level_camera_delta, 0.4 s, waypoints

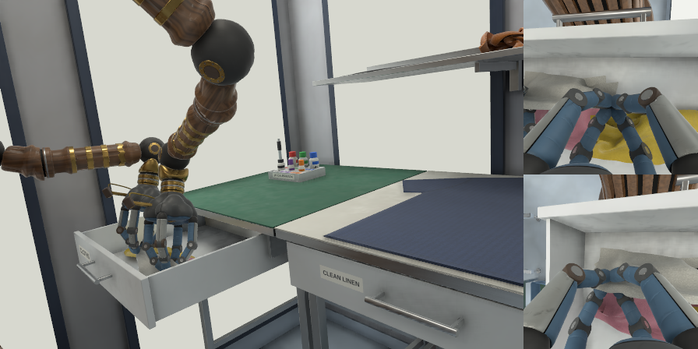R -264 350 875, -8 88 -46, 8 47 88, 2, tips 0 -11 175, 11 -2 174, -1 11 175, -14 0 176. L -380 349 1019, -17 91 -36, -98 -14 12, 3, tips 0 12 174, 11 3 174, -2 -10 174, -11 0 174. Base. Camera 1083, -2 17 99, 99 11 0

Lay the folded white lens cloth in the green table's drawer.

R513513516506502506498t500515489i477502484m501475482r526500482 L511513515503501503497t500487491i476497483m502523484r523500484 B500500500
